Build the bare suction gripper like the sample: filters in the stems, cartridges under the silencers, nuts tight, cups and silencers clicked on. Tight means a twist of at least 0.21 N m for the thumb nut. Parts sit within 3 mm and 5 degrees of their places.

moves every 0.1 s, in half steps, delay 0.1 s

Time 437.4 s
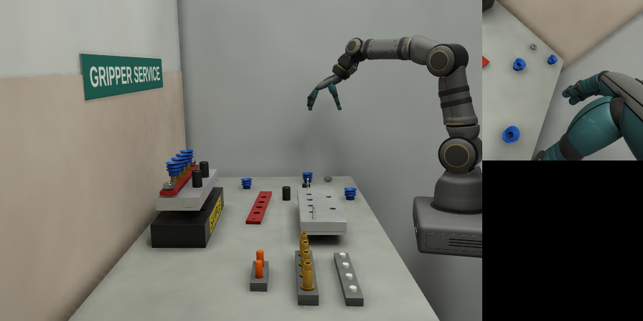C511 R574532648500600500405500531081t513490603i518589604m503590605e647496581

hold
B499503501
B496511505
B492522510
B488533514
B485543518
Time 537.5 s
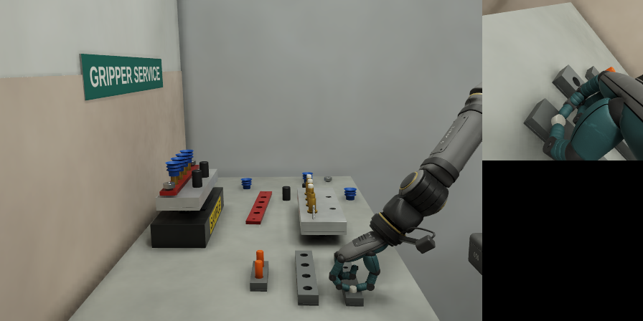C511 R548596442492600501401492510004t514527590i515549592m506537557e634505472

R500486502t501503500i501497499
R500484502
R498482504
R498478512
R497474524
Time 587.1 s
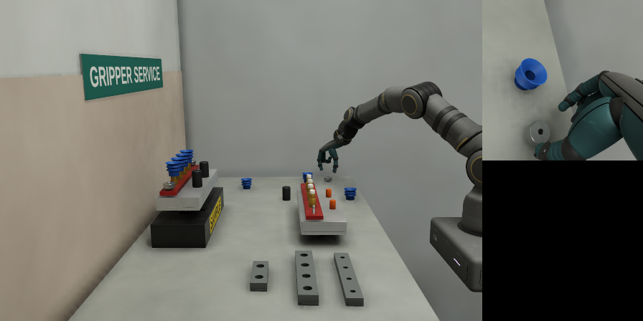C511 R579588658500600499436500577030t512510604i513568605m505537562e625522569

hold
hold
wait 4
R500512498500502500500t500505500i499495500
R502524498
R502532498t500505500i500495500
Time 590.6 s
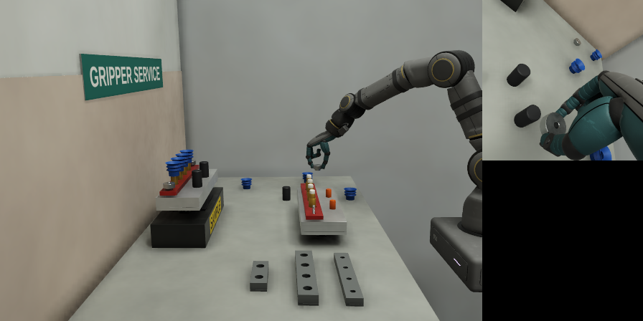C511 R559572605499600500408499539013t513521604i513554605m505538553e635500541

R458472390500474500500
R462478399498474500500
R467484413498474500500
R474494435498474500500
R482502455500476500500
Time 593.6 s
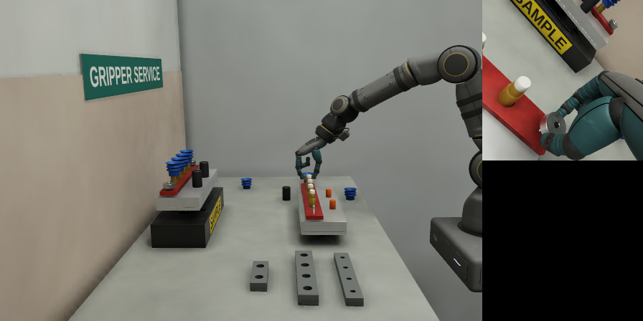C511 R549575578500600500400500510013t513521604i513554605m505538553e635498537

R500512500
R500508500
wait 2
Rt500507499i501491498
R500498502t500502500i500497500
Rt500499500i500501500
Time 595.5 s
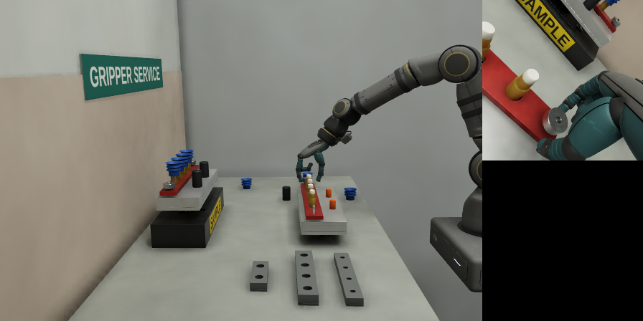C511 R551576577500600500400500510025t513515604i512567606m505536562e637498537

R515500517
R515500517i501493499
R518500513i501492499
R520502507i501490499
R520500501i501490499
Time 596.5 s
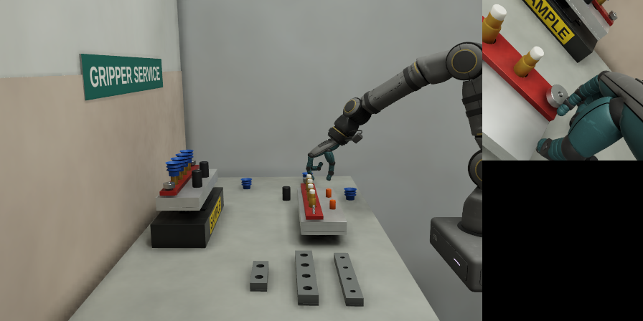C511 R559576579500600500401500510021t513514604i513559604m505536562e641496535

R497502476i501501501
R493502478i500503501
R489502480i500505501
R485502483i500506501
R480502487i500508501
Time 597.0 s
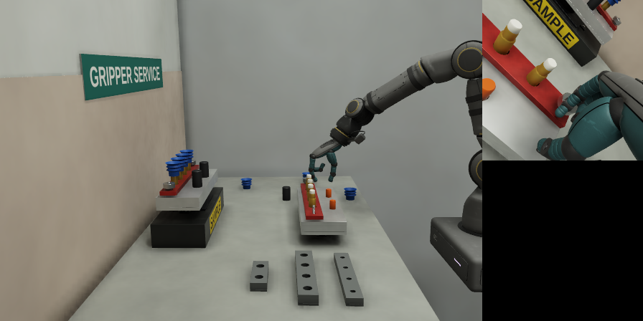C511 R558576574500600500401500510020t513515604i514558604m505536562e641496533

R478502493i499509501
R478500499i499509501
R480500507i499510501
R481500513i498509500
R485500517i498508500
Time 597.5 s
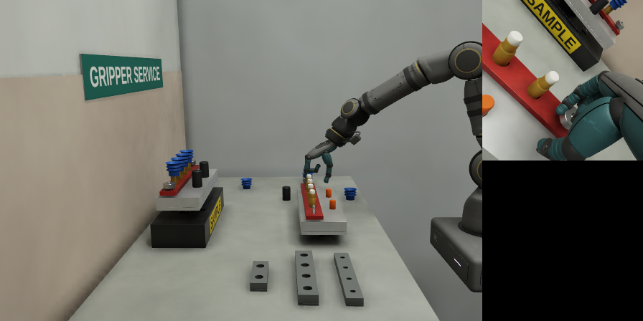C511 R554576573500600500400500509022t513515604i514563606m505536562e639497534

R489500524
R495500526i497503500
R499500526i498499500
R505500524i498496500
R509500520i499494500
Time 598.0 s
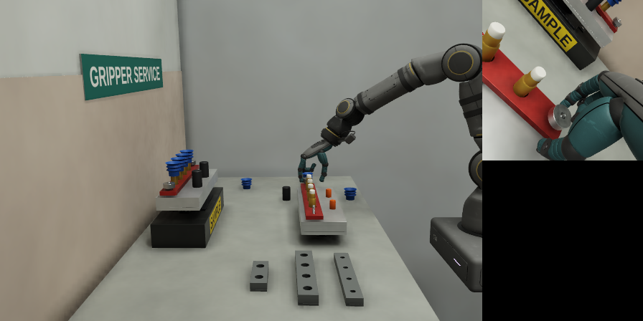C511 R552576578500600500400500510027t513515604i512572606m505536562e637498537

R513500515i500493499
R516500511i501493499
R518500507i501492499
R518500501i502492500
R518500495i502492500
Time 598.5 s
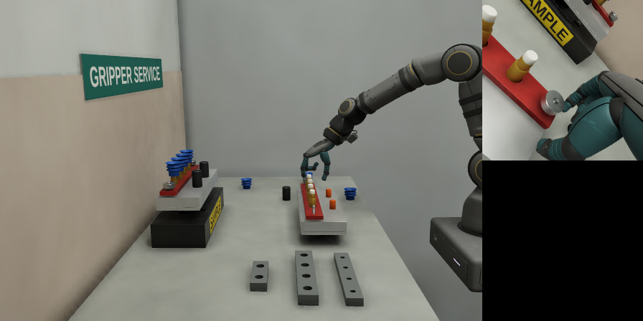C511 R555576581500600500400500510025t513515604i511568605m505536562e638497537

R516500489i502492500
R513500484i502493500
R507500478
R503500476i502497500
R497500476i502500500
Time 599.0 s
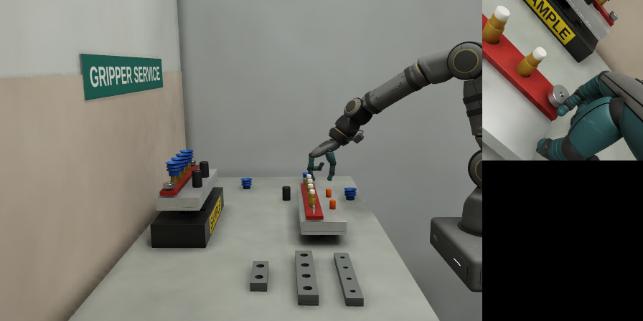C511 R559576578500600500401500510020t513515604i513559605m505536562e641496534

R493500478i501502500
R489500480i500504500
R485500483i500506501
R482500489i500506501
R480500493i499507501
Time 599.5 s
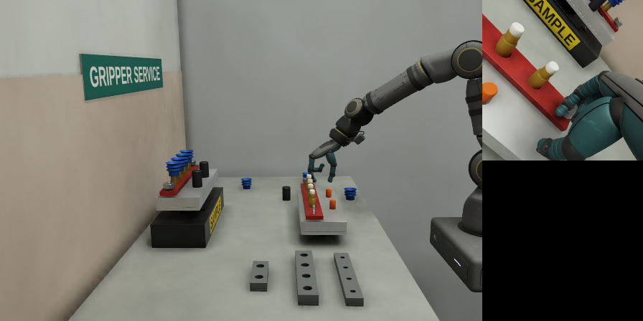C511 R557576574500600500400500510020t513515604i514559605m505536562e641496533

R478502499
R480502505i499508500
R481500513i498508500
R485500519i498507500
R489500524i498507500
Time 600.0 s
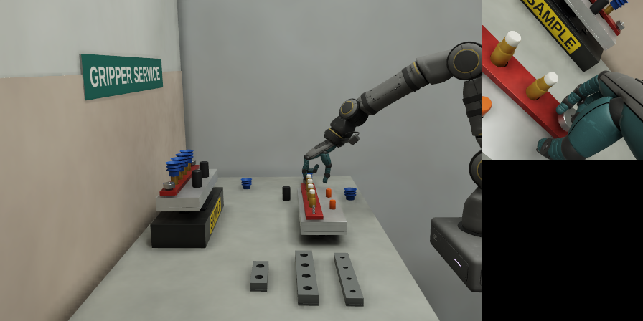C511 R553576573500600500400500509023t513515604i514564605m505536562e638497535

R495500528i498504500
R501500526i498500500
R505498524i498497500
R509500520i499495500
R513500517i500493500
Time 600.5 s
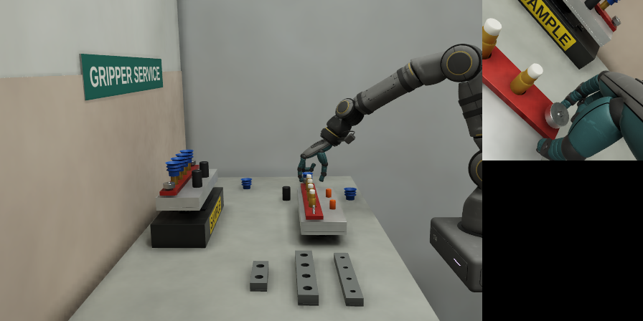C511 R553576578500600500400500510026t513515604i511571605m505536562e637498537

R518500513i500493500
R518500507i501492500
R518500501i501491500
R518500495
R516500489i502492500
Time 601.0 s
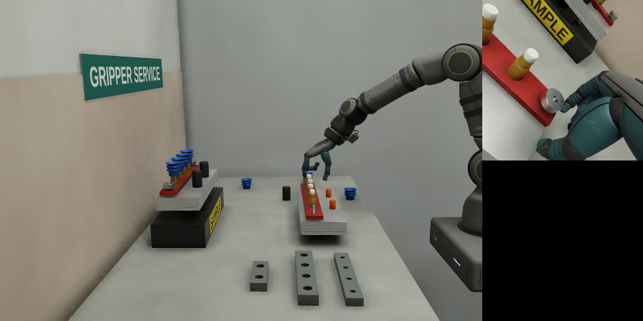C511 R556576581500600500401500510024t513515604i511567605m505536562e639497536

R515500485
R509500478i502494499
R503500476
R497500476i502499500
R493500478i501502500
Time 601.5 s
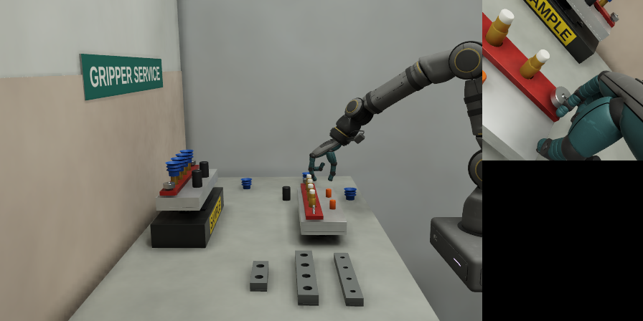C511 R559576577500600500401500510020t513515604i513558604m505536562e641496534

R489500482i500504501
R487500485i500505501
R482500489i500506501
R480500495i500507501
R480500501i499507500
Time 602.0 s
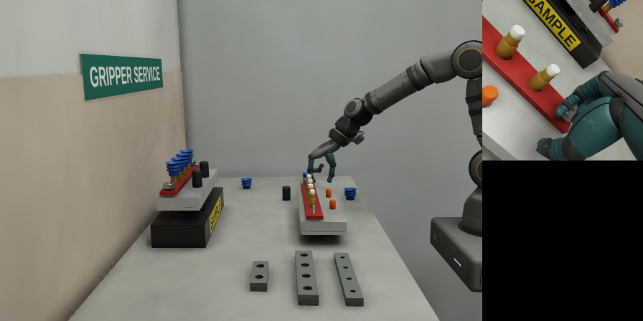C511 R556576573500600500400500510020t513515604i514559605m505536562e641496533

R480500507i499508500
R481500513i498509500
R485500517
R491500524i497507500
R495500526i497504500
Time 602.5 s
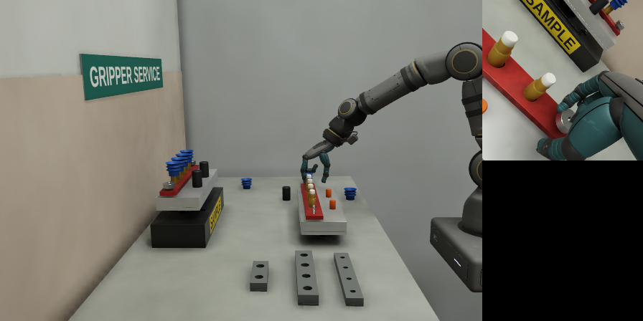C511 R553576574500600500400500509024t513515604i514567605m505536562e638497535

R497500520
R500500512i498497500
Ri499495500
Ri500494500
Ri501493500
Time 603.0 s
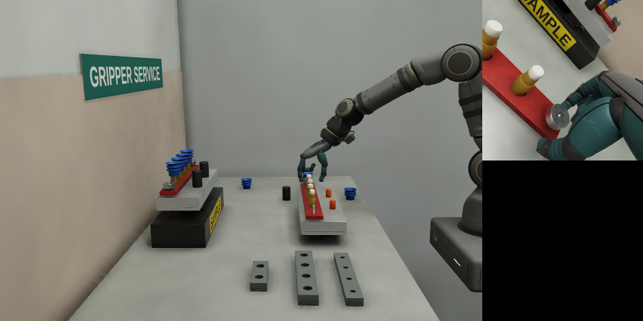C511 R552576577500600500400500510026t513515604i511570605m505536562e637498537

Ri501492500
Ri502491500
Ri502490500
Ri502489499
Ri502489499
Ri502488499
R504500502i502488499
R508500508i501487499
R510500512i501486498
R515500517
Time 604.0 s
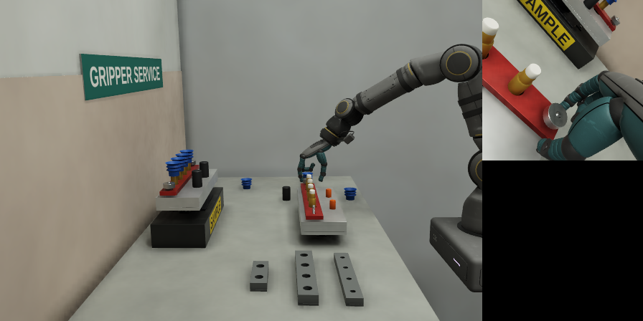C511 R552576578500600500400500510025t513514604i512568606m505536562e637498537

R519500515i501485498
R522500509i502485498
R520500501
R518500495
R516498491i502495499
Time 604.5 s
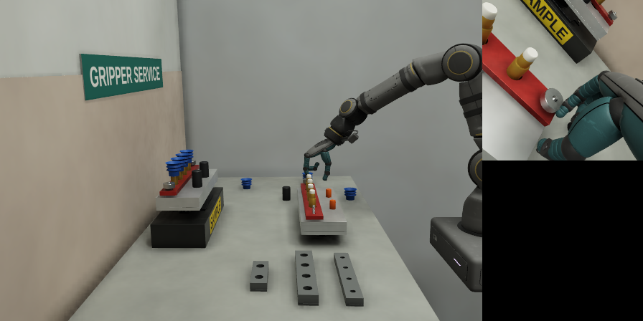C511 R556577581500600500401500510018t513515604i513555604m505536562e638497537

R515498487i501500500
R511500486i499507501
R507500484i499510501
R503500480i499509501
R499500478i499507501
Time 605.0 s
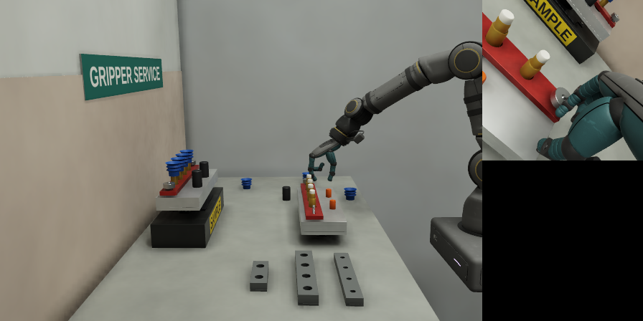C511 R559576577500600500401500510020t513515604i513559604m505536562e641496534

R493500478i499507501
R487500482i499507501
R483500485i500508501
R480502491
R478502497i500509501
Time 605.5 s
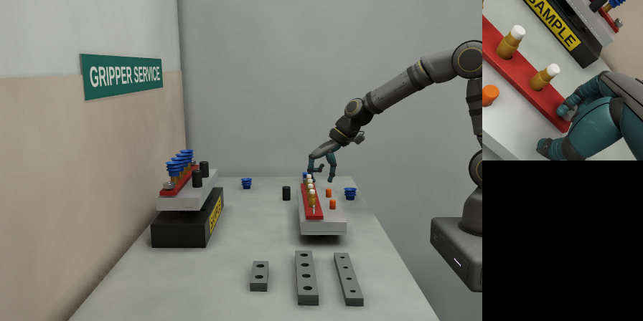C511 R557576573500600500400500510021t513515604i513561605m505536562e641496533

R478500503i499509501
R480500509i499509500
R483500515i498507500
R485500519
R491500524i498503500
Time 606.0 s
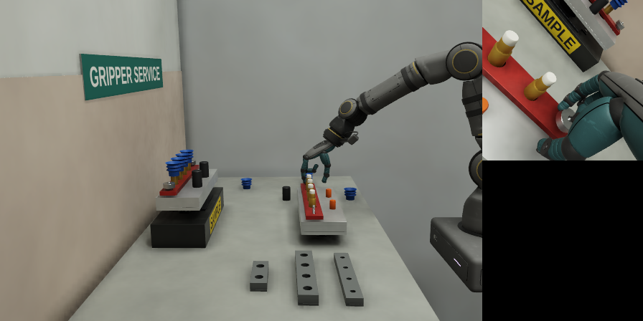C511 R553576574500600500400500509026t513515604i513570606m505536562e638497535

R495500526i498499499
R501500524i499496499
R505500522i500495500
R511500518i500494500
R515500517i500492500
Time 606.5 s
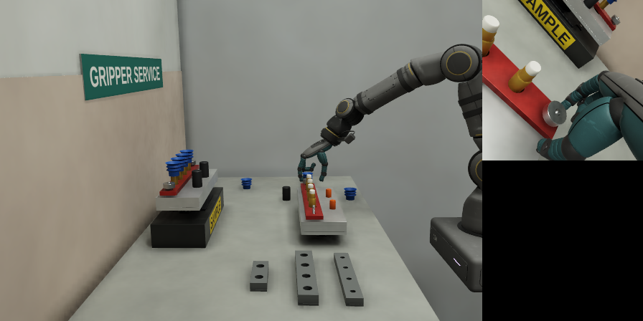C511 R553576579500600500400500510026t513515604i512570605m505536562e637498537

R518500509i501492500
R518500505i501492500
R518500499i502491499
R518500493
R515500487i502493499
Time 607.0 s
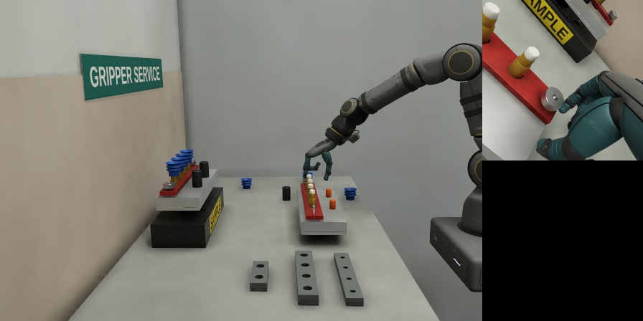C511 R557577580500600500401500510023t513514604i512564605m505536562e639497536

R511498482i502495500
R507500478
R503500476
R497500476i500501501
R493500480i500503501
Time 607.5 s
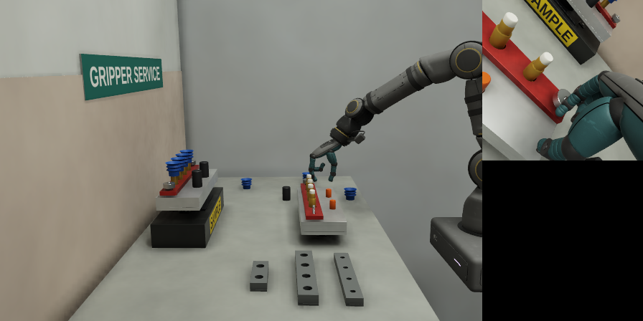C511 R559576576500600500400500510020t513515604i514559605m505536562e641496534

R489500484i499504500
R484500487i499505500
R480500491i499506500
R480500497i499507500
R480500503i499508501
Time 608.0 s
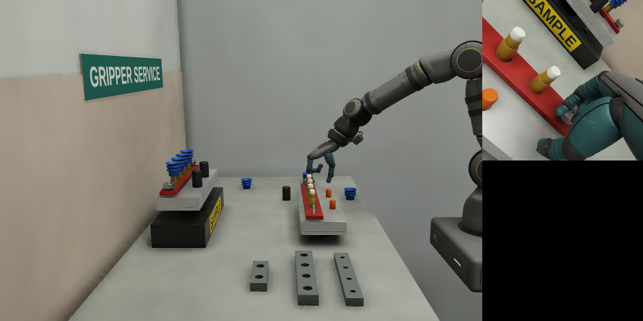C511 R556576573500600500400500510020t513515604i513559605m505536562e640496534

R480500509i499509501
R481500515i498510501
R487500522i498509500
R493500526
R497500526i497503500
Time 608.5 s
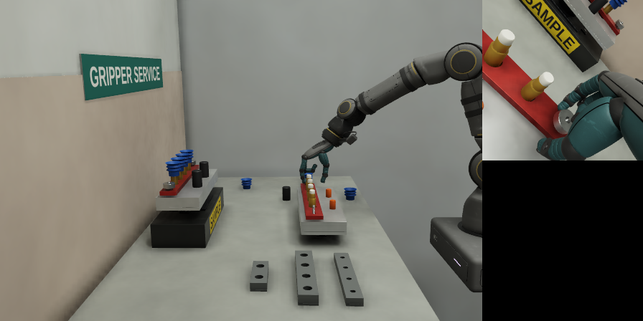C511 R552577575500600500400500509026t513515604i513570605m505536562e638497536

R501498524i498499500
R507498524i498496500
R511500520i500495500
R513500515i501494500
R516500509i501493500
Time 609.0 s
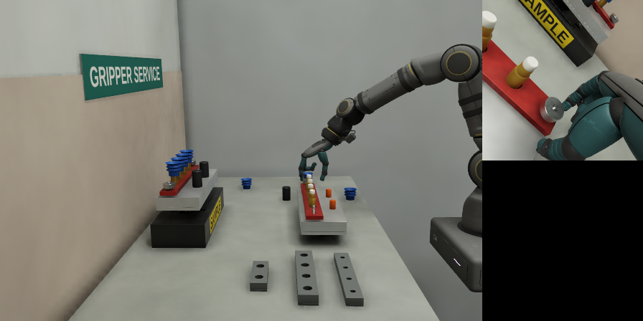C511 R554576580500600500400500510026t513515604i511569605m505536562e637498537

R518500505i501493499
R518500499i502493499
R516500493i502492499
R515500487i502493500
R515498487
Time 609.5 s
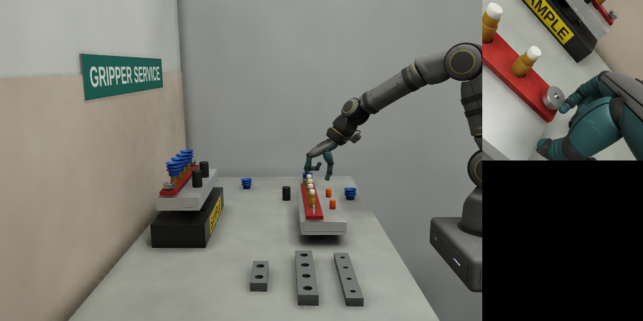C511 R558576580500600500401500510023t513514604i512563605m505536562e640497536

R514498493
R514492499
R510476504i500502500
R506466504i500503500
R502472502i500504500
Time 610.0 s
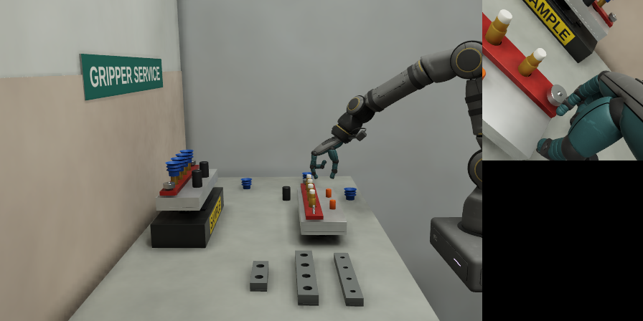C511 R561573579500600500400500510022t513515604i513562605m505536562e642496534

hold
hold
hold
R498496500
R498492500
R500492500
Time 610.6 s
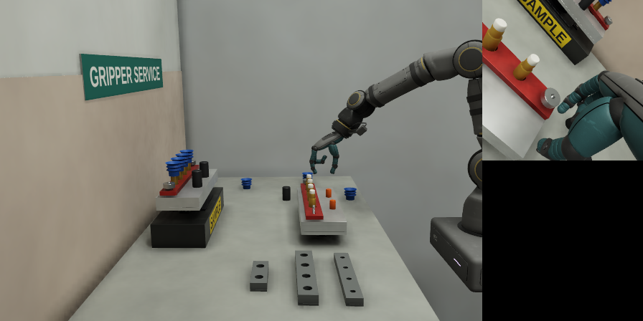C511 R561571579500600500400500510023t513515604i513564605m505536562e643496533

hold
hold
hold
hold
B503494500
B508485500
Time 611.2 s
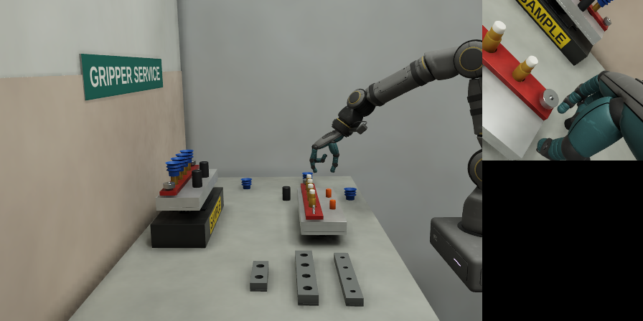C511 R561570579500600500400500510023t513515604i513564605m505536562e643496534

B513474500
R496502506 B518464500
B522455500
B526448500
B529444500
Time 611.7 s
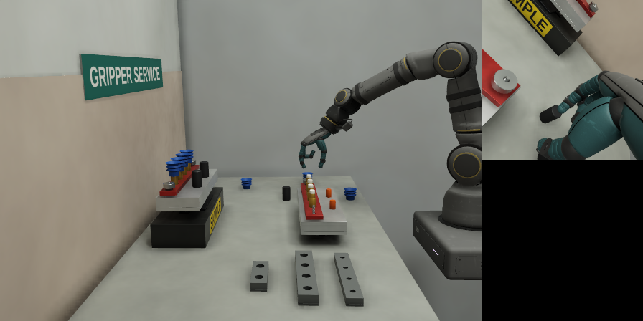C511 R552570601500600500400500510023t513515604i513564605m505536562e635496555

B530441500
B530440500
B529442500
B527446500
B524452500
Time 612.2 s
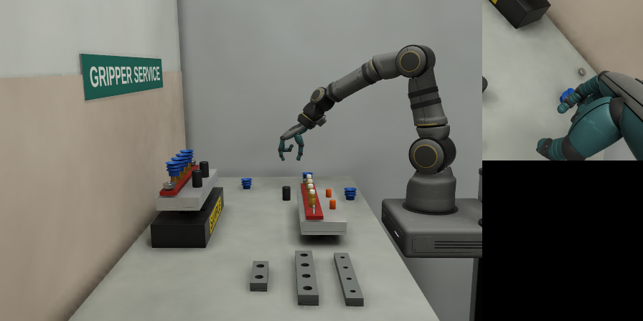C511 R540570633500600500400500510023t513515604i513564605m505536562e622496586

B521459500
R500498498 B516468500
B511479500
B505490500
hold
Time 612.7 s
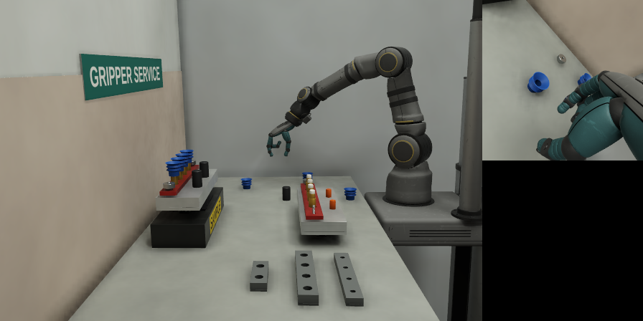C511 R534570648500600500400500510023t513515604i513564605m505536562e616496602

hold
hold
hold
R486494501500504502500t500497500i500502500
R472490501500508502500t500495500i500504500
R450494500500510502500
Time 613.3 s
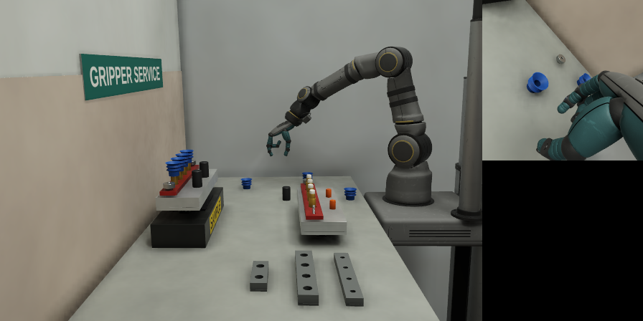C511 R533570648499600500401499511025t513514604i513565605m505536562e616496602

R430502499502510502500
R408512499502510504500
R394520498502510504500
R386526500502510504500
R380530500502510504500
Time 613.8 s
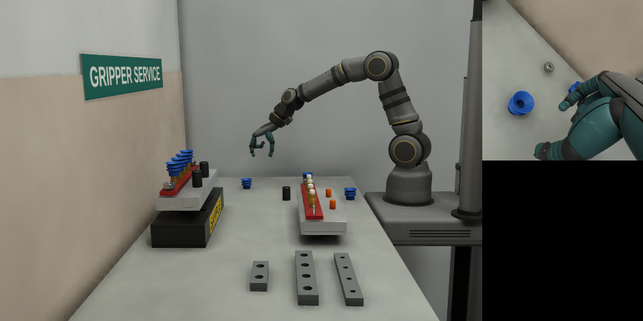C511 R514571648498600501402498519030t513510604i513568605m505536562e603501608

R380534500500510506500
R380536500502510506500
R384538500502510506500
R388540498502510506500
R402540498502510504500
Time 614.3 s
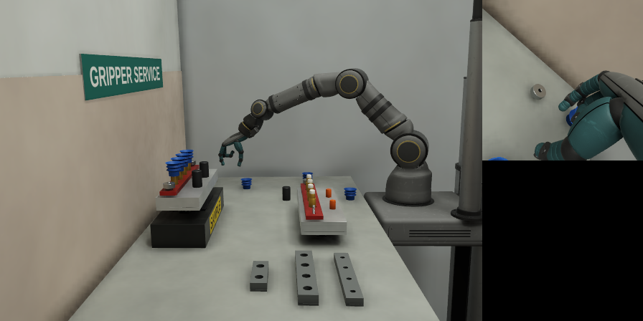C511 R487579648495600501404495527030t513510604i513568605m505536562e582516610

R418538501502510504500
R440534502502510506500
R460530501502510506500
R480518501
hold
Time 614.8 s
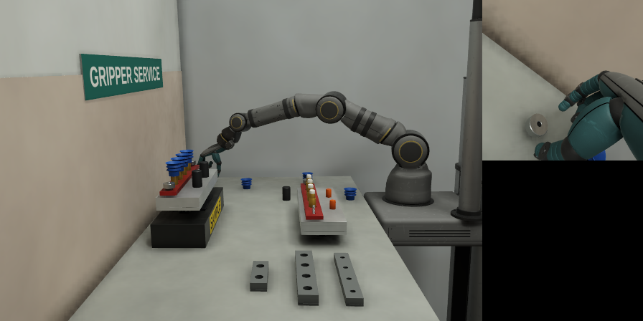C511 R471588647492600503406492534030t513510604i513568605m505536562e572530610

hold
R500500500
R500500500
R500502500t500504500i500497500
R496512504t500506500i500495500
R492524504500502500500i500495500
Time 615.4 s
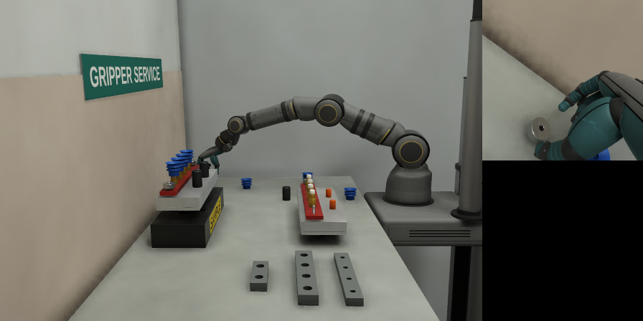C511 R471589648492600503407491535026t513513604i513566605m505536562e571531610

R492532504t500505500i500496500
R496532502t500504500i500496500
R498526500i500496500
R500518500t500503500
R500510500t500504500i500496500
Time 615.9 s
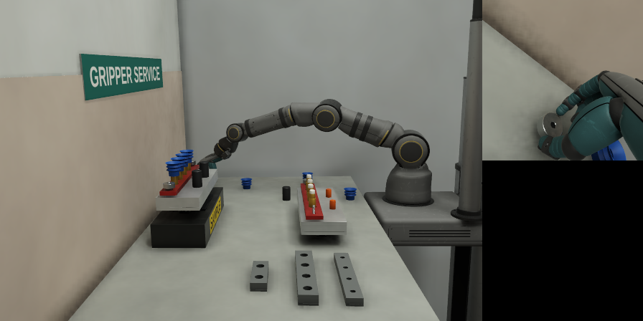C511 R469595648492600503407491535017t513518604i513560605m505536562e570535610

hold
Rt500504500i500497500
Rt500499500i500496500
Rt500502500i500498500
Rt500507498i500494498m500500498
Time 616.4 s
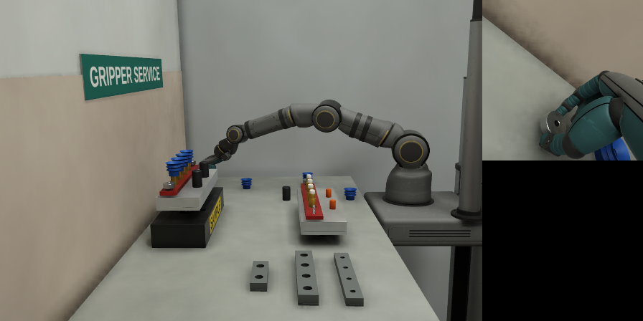C511 R469596648492600503407491535014t513520605i513557605m505536562e570535610

Rt501511497i501491497m500500497
R500498500
R504488494500498500500t500510498i501491498m500500497
R509474484500496500500m500500497
R519466465500492500500
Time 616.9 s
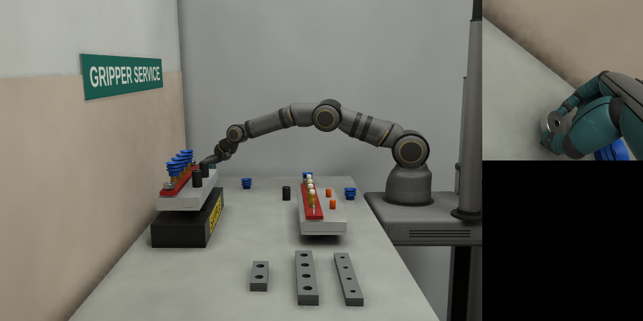C511 R470594647492600503407491534012t513522604i513557605m505537558e570533610

R528462445500490500500i501490498m500500497
R541462423500490498500
R549460408500490498500
R556460398500490498500m500500498
R558462394498490498500
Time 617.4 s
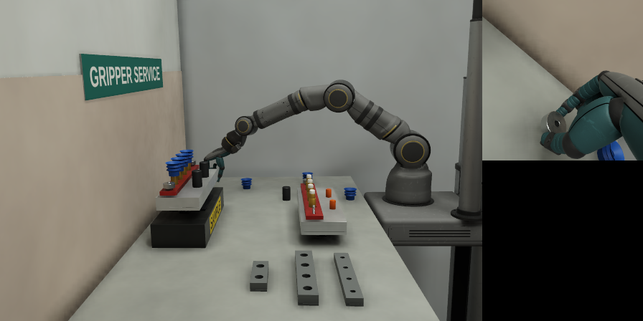C511 R479586629492600503404491527012t513522604i513556605m505537555e580516601

R558464392498490498500
R558464392498488498500m500501499
R558464392500488498500
R556466392500490498500
R556468392500490498500
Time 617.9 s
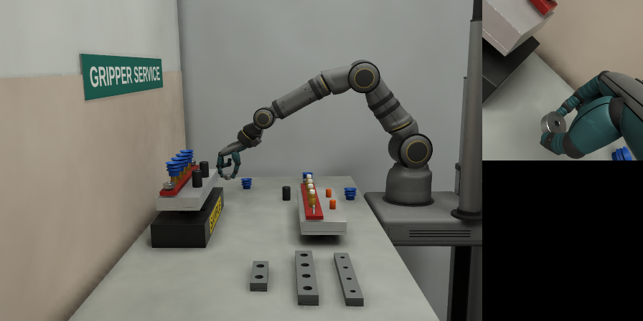C511 R492578604492600502402492518012t513522604i513556605m505537553e594503590

R558468390498490498500
R558468392498490498500
R558470390498490498500
R556472392500490498500
R558472390500488498500
